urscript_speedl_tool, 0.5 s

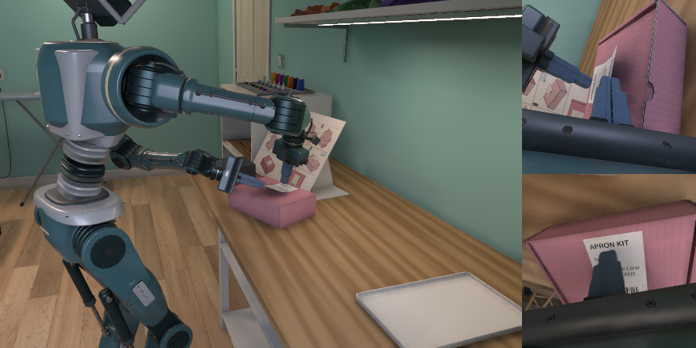R 80 430 1268, -15 98 14, 66 21 -72, 0. L 2 430 1220, 95 32 0, -31 91 -28, 0. Base. Camera 530, 0 31 95, 100 -1 0

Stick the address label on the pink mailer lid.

speedl(in_tool([0.002, 0.002, 0.031, 0.00, 0.00, 0.00]), a=5) # right
rq_move(254) # right
speedl(in_tool([0.000, 0.000, 0.000, 0.00, 0.00, 0.00]), a=5) # left
rq_move(255) # left
set_base([0.000, 0.000, 0.000])
